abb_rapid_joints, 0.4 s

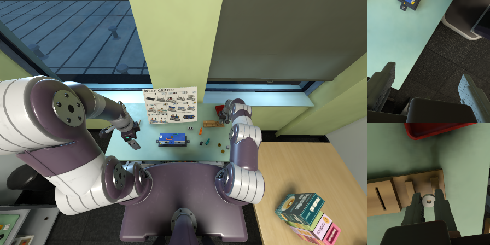R joints 15 83 14 39 0 43 -18, 569 -323 46, 1 0 -100, 6 -100 0, 19. L joints 15 -8 20 135 0 33 -85, 275 243 349, -1 0 -100, -94 -33 0, 94. Torso joints 834. Base. Head 0 58. Camera 12 -1 916, 53 0 -85, 0 -100 0
T_ROB_R: MoveAbsJ [14.8,83.0,14.1,39.2,0.3,43.3,-18.3], vmax, fine, tool0;
T_ROB_R: g_MoveTo 18.7;
T_ROB_L: MoveAbsJ [14.5,-7.5,19.8,135.4,-0.1,32.6,-84.9], vmax, fine, tool0;
T_ROB_L: g_MoveTo 94.0;
Set_torso [834.0];
Set_base [0.0,0.0,0.0];
Set_head [0.1,57.7];

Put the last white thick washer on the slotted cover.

T_ROB_R: MoveAbsJ [6.3,61.4,27.5,59.7,0.7,31.5,-20.6], vmax, fine, tool0;
T_ROB_R: g_MoveTo 0.0;
Set_base [0.0,-0.2,0.0];
